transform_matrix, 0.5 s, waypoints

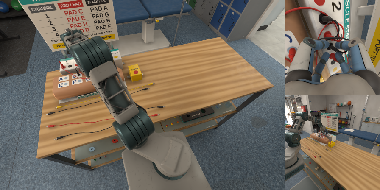R 748 229 951, 52 -10 -85, 46 -81 37, 30, tips 0 -26 157, 23 0 157, 0 24 157, -26 0 157. Base. Head -18 56. Camera 8 141 1526, 53 -17 -83, -31 -95 0
matrix: 0.720 0.460 0.519 0.748 0.585 -0.805 -0.098 0.229 0.373 0.374 -0.849 0.951; gripper: 0.030; thumb: 0.000 -0.026 0.157; index: 0.023 0.000 0.157; middle: 0.000 0.024 0.157; ring: -0.026 0.000 0.157
base: 0.000 0.000 0.000
head: -0.316 0.975

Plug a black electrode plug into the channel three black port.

matrix: 0.720 0.459 0.520 0.750 0.584 -0.806 -0.098 0.231 0.374 0.375 -0.848 0.951; thumb: 0.000 -0.025 0.157; index: 0.024 0.000 0.157; middle: 0.000 0.023 0.157; ring: -0.024 0.000 0.157
base: 0.000 0.000 0.001
head: -0.314 0.974
